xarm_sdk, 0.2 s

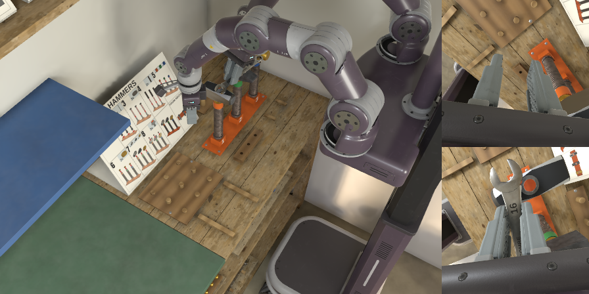R 496 11 324, 10 28 -95, 96 -27 2, 17. L 525 198 306, 0 0 -100, 63 -78 0, 32. Base. Camera -85 1027 1452, 32 -53 -79, -85 -53 1
right.set_servo_cartesian([495.9, 11.0, 324.0, 178.6, -17.5, 74.7])
right.set_gripper_position(157)
left.set_servo_cartesian([524.8, 198.0, 306.0, 179.9, -0.1, 38.9])
left.set_gripper_position(288)
base.move(0.0, 0.0, 0.0)

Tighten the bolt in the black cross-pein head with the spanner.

right.set_servo_cartesian([507.9, -16.9, 318.0, 178.3, -17.9, 74.7])
right.set_gripper_position(0)
left.set_servo_cartesian([525.1, 197.9, 305.9, 180.0, -0.1, 38.9])
base.move(0.0, -0.1, 0.0)
